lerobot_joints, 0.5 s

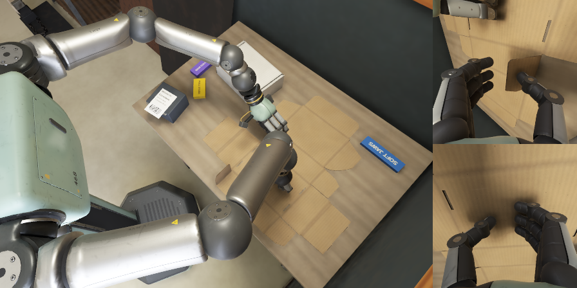R joints 92 13 -126 66 -57 15 34, 623 -138 20, 0 0 -100, -39 92 0, 30, tips 0 -24 144, 23 24 145, 0 24 145, -23 24 146. L joints 74 25 -90 71 -44 4 65, 680 10 75, 25 -56 -79, -31 73 -61, 38, tips 0 29 145, 23 -27 146, 0 -26 147, -23 -27 147. Torso joints 780. Base. Camera 440 -352 967, 4 41 -91, 94 -33 -11
{"right_j1.pos": 91.7, "right_j2.pos": 12.6, "right_j3.pos": -126.3, "right_j4.pos": 65.7, "right_j5.pos": -57.0, "right_j6.pos": 15.3, "right_j7.pos": 34.0, "right_grip.pos": 23, "right_thumb_x.pos": 0.0, "right_thumb_y.pos": -23.6, "right_thumb_z.pos": 143.8, "right_index_x.pos": 23.0, "right_index_y.pos": 23.6, "right_index_z.pos": 145.4, "right_middle_x.pos": 0.0, "right_middle_y.pos": 23.6, "right_middle_z.pos": 145.5, "right_ring_x.pos": -23.0, "right_ring_y.pos": 23.8, "right_ring_z.pos": 145.5, "left_j1.pos": 74.0, "left_j2.pos": 25.4, "left_j3.pos": -90.0, "left_j4.pos": 70.5, "left_j5.pos": -43.9, "left_j6.pos": 3.8, "left_j7.pos": 65.1, "left_grip.pos": 30, "left_thumb_x.pos": 0.0, "left_thumb_y.pos": 28.9, "left_thumb_z.pos": 145.4, "left_index_x.pos": 23.0, "left_index_y.pos": -26.7, "left_index_z.pos": 146.4, "left_middle_x.pos": 0.0, "left_middle_y.pos": -26.5, "left_middle_z.pos": 146.6, "left_ring_x.pos": -23.0, "left_ring_y.pos": -26.5, "left_ring_z.pos": 146.5, "t1.pos": 780.2, "forward.pos": 0.0, "left.pos": 0.0, "turn_left.pos": 0.0}

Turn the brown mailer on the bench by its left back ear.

{"right_j1.pos": 90.9, "right_j2.pos": 12.2, "right_j3.pos": -126.7, "right_j4.pos": 64.9, "right_j5.pos": -56.6, "right_j6.pos": 15.3, "right_j7.pos": 33.7, "right_grip.pos": 28, "right_thumb_x.pos": 0.0, "right_thumb_y.pos": -27.4, "right_thumb_z.pos": 145.1, "right_index_x.pos": 23.0, "right_index_y.pos": 25.5, "right_index_z.pos": 146.4, "right_middle_x.pos": 0.0, "right_middle_y.pos": 25.9, "right_middle_z.pos": 146.5, "right_ring_x.pos": -23.0, "right_ring_y.pos": 25.9, "right_ring_z.pos": 146.4, "left_j1.pos": 81.6, "left_j2.pos": 15.7, "left_j3.pos": -97.0, "left_j4.pos": 59.6, "left_j5.pos": -59.1, "left_j6.pos": 5.2, "left_j7.pos": 68.3, "left_grip.pos": 29, "left_thumb_x.pos": 0.0, "left_thumb_y.pos": 27.9, "left_thumb_z.pos": 145.4, "left_index_x.pos": 23.0, "left_index_y.pos": -26.5, "left_index_z.pos": 146.6, "left_middle_x.pos": 0.0, "left_middle_y.pos": -26.2, "left_middle_z.pos": 146.7, "left_ring_x.pos": -23.0, "left_ring_y.pos": -26.8, "left_ring_z.pos": 146.6, "t1.pos": 779.5, "forward.pos": 0.0, "left.pos": 0.0, "turn_left.pos": 0.0}
